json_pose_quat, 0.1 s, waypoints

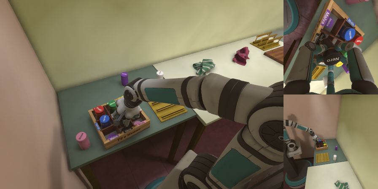R 481 1 161, 37 0 -93, 75 -58 30, 46, tips 0 -30 146, 29 -9 146, 20 27 146, -18 25 146, -28 -9 146. Base. Camera 87 282 786, 49 -50 -71, -70 -71 1
{"arm": {"position": [0.481, 0.001, 0.161], "rotation": [0.086, 0.874, 0.448, 0.168], "gripper": 0.046, "thumb": [0.000, -0.030, 0.146], "index": [0.029, -0.009, 0.146], "middle": [0.020, 0.027, 0.146], "ring": [-0.018, 0.025, 0.146], "little": [-0.028, -0.009, 0.146]}, "base": [0.000, 0.000, 0.000]}

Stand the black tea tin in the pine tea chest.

{"arm": {"position": [0.481, 0.001, 0.141], "rotation": [0.089, 0.876, 0.443, 0.169], "gripper": 0.032, "thumb": [0.000, -0.016, 0.140], "index": [0.013, -0.002, 0.139], "middle": [0.007, 0.011, 0.137], "ring": [-0.005, 0.009, 0.136], "little": [-0.009, -0.003, 0.137]}, "base": [0.000, 0.001, 0.000]}
